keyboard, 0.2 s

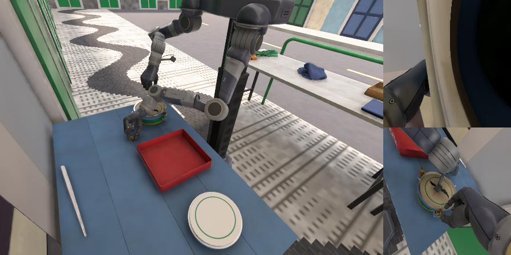R -185 473 871, 0 100 0, -35 0 -94, 6, tips 15 31 124, 15 62 125, 7 43 74, -10 40 66, -22 39 60. L -234 564 587, 9 68 -73, 99 0 12, 0, tips 15 -36 124, 16 -58 126, 7 -44 69, -10 -40 60, -21 -40 55. Base. Camera 577, 4 64 77, 100 -7 0

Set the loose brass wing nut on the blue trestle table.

L> r1 middle 0 0 -2 ring 0 -1 -2 little 0 -1 -1
